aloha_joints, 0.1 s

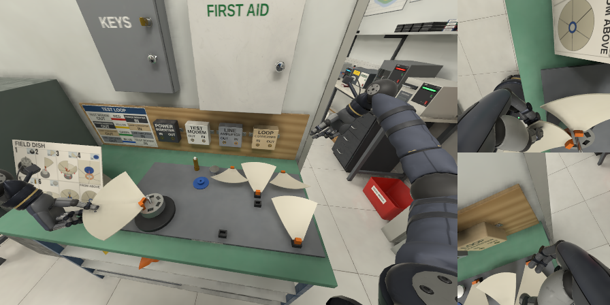R joints 61 69 -27 67 -96 96 -108, 552 -526 1151, 20 77 -61, 41 -63 -66, 41, tips 15 19 124, 23 75 125, 6 75 125, -10 40 66, -22 39 60. L joints 61 60 -56 78 -76 93 -66, 540 318 1011, 4 -91 -42, 19 -40 90, 0, tips 16 -40 124, 23 -52 126, 7 -54 125, -10 -43 56, -22 -41 51. Torso joints 744. Base. Camera 133 -26 1469, 76 -24 -61, -30 -95 0
[1.063, 1.049, -0.978, 1.365, -1.327, 1.619, -1.147, 0.00, 0.016, -0.040, 0.124, 0.023, -0.052, 0.126, 0.007, -0.054, 0.125, -0.010, -0.043, 0.056, -0.022, -0.041, 0.051, 1.060, 1.200, -0.469, 1.174, -1.682, 1.678, -1.884, 0.43, 0.015, 0.019, 0.124, 0.023, 0.075, 0.125, 0.006, 0.075, 0.125, -0.010, 0.040, 0.066, -0.022, 0.039, 0.060, 0.744, 0.000, 0.000, 0.000]

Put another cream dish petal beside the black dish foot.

[1.041, 1.048, -0.975, 1.352, -1.315, 1.599, -1.171, 0.01, 0.019, -0.061, 0.116, 0.021, -0.043, 0.122, 0.006, -0.044, 0.120, -0.010, -0.042, 0.056, -0.021, -0.041, 0.052, 1.060, 1.200, -0.469, 1.175, -1.682, 1.677, -1.884, 0.43, 0.015, 0.019, 0.124, 0.023, 0.075, 0.125, 0.006, 0.075, 0.125, -0.010, 0.040, 0.066, -0.021, 0.039, 0.060, 0.744, 0.000, 0.000, 0.000]
